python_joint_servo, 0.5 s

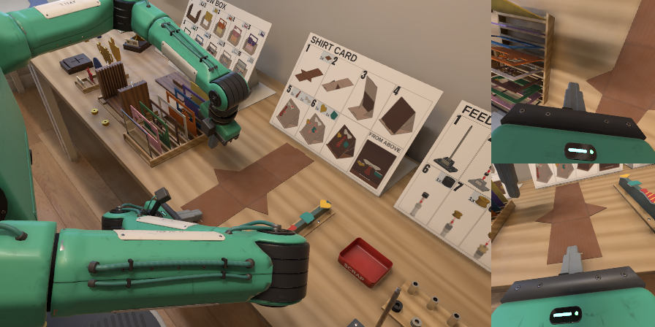R joints 70 12 -129 123 -8 -96 -62, 426 19 15, 84 24 -48, 28 -96 0, 0. L joints 87 31 -104 101 83 -95 -93, 540 177 86, -9 33 -94, 26 -90 -34, 0. Torso joints 606. Base. Camera 266 -572 751, 33 65 -68, 90 -44 1
right.servo_j([1.225, 0.203, -2.244, 2.144, -0.144, -1.684, -1.081])
right.gripper.move(0.000)
left.servo_j([1.510, 0.543, -1.813, 1.765, 1.443, -1.660, -1.622])
left.gripper.move(0.000)
torso.move(0.606)
base.move(0.000, 0.000, 0.000)

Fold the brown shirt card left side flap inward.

right.servo_j([1.220, 0.201, -2.244, 2.159, -0.138, -1.698, -1.085])
right.gripper.move(0.001)
left.servo_j([1.486, 0.540, -1.824, 1.763, 1.420, -1.643, -1.613])
